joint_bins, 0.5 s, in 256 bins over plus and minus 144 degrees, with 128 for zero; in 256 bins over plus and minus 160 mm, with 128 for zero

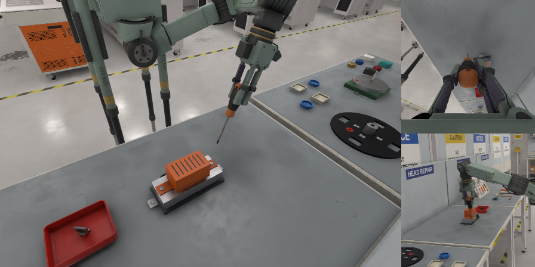R joints -81 110 72 103 51 91 -109, 648 114 190, 4 -33 -94, 98 -16 10, 31. Torso joints 604. Base. Camera 1000 -266 499, -60 44 -67, 56 83 4

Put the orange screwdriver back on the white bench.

126 126 131 129 130 126 125 0 128 128 128 128
